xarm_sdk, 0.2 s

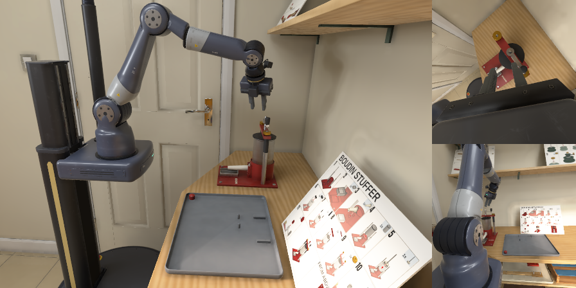R 611 75 327, 17 45 -88, 93 -36 -1, 35. Base. Camera 507 -1006 546, -5 94 -33, 100 6 2
arm.set_servo_cartesian([610.9, 75.2, 326.7, -179.5, -28.7, 68.6])
arm.set_gripper_position(268)
base.move(0.0, 0.0, 0.0)

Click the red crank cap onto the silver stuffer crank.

arm.set_servo_cartesian([562.1, 40.1, 325.4, -178.9, -26.5, 61.3])
arm.set_gripper_position(0)
base.move(-0.2, 0.0, 0.0)
